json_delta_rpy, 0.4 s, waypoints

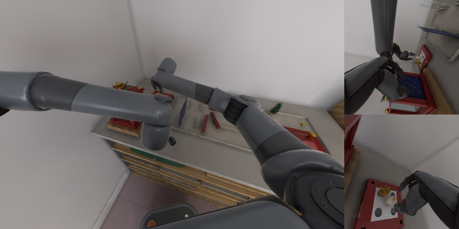R 754 -45 96, 14 -11 -98, 88 47 8, 21, tips 16 20 124, 26 73 125, 6 44 74, -13 40 66. L 497 33 163, 56 50 -66, -82 45 -35, 17, tips 17 -23 124, 25 -69 125, 6 -44 75, -13 -40 67. Base. Camera 129 -15 516, 68 -13 -72, -18 -98 0

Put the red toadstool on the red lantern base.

{"right": {"position": {"x": -24.1, "y": -37.6, "z": 74.8}, "grip": 0.30, "thumb": {"thumb_x": 1.0, "thumb_y": -5.7, "thumb_z": 0.0}, "index": {"index_x": 0.2, "index_y": 4.3, "index_z": -0.1}, "middle": {"middle_x": 0.0, "middle_y": 0.0, "middle_z": -0.8}, "ring": {"ring_x": 0.0, "ring_y": 0.0, "ring_z": 0.3}}, "left": {"position": {"x": -0.3, "y": -0.4, "z": -0.1}, "thumb": {"thumb_x": 0.2, "thumb_y": -0.8, "thumb_z": -1.1}, "index": {"index_x": -0.2, "index_y": -0.2, "index_z": 0.0}, "middle": {"middle_x": 0.0, "middle_y": 0.0, "middle_z": 0.1}, "ring": {"ring_x": 0.0, "ring_y": 0.7, "ring_z": -0.4}}}
